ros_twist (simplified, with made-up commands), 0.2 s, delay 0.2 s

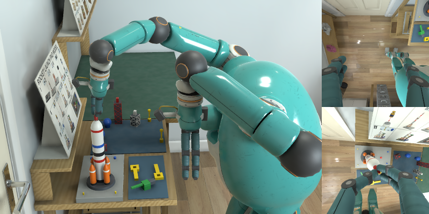R 531 24 302, 14 -20 -97, 14 -97 22, 0, tips 0 -2 143, 12 11 145, -12 18 147. L 259 391 369, 0 0 -100, 0 -100 0, 126, tips 0 75 145, 12 -74 147, -12 -74 147. Base. Camera 338 1277 941, -1 -90 -44, -100 1 0

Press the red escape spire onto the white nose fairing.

right_twist: {linear: {x: 0.000, y: -0.001, z: -0.040}, angular: {x: 0.00, y: 0.00, z: 0.00}}
right_gripper: {position: 0.000}
right_thumb: {thumb_x: 0.000, thumb_y: 0.000, thumb_z: 0.000}
right_index: {index_x: 0.000, index_y: 0.000, index_z: 0.000}
right_middle: {middle_x: 0.000, middle_y: 0.000, middle_z: 0.000}
left_twist: {linear: {x: 0.000, y: 0.000, z: 0.000}, angular: {x: 0.00, y: 0.00, z: 0.00}}
left_gripper: {position: 0.126}
left_thumb: {thumb_x: 0.000, thumb_y: 0.000, thumb_z: 0.000}
left_index: {index_x: 0.000, index_y: 0.000, index_z: 0.000}
left_middle: {middle_x: 0.000, middle_y: 0.000, middle_z: 0.000}
cmd_vel: {linear: {x: 0.000, y: 0.000}, angular: {z: 0.00}}
